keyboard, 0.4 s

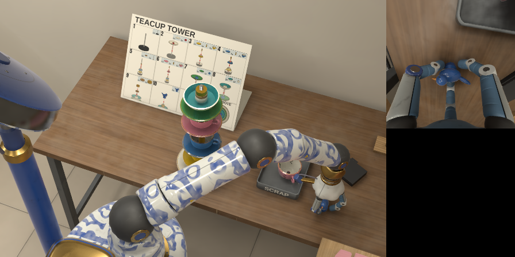R 365 1671 1043, 0 100 0, 70 0 72, 33, tips 0 -22 146, 22 13 147, -22 13 147. Camera 1686, -1 78 63, 100 2 0

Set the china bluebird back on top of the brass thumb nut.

> x24 thumb 0 6 0 index -4 -3 0 middle 4 -4 0
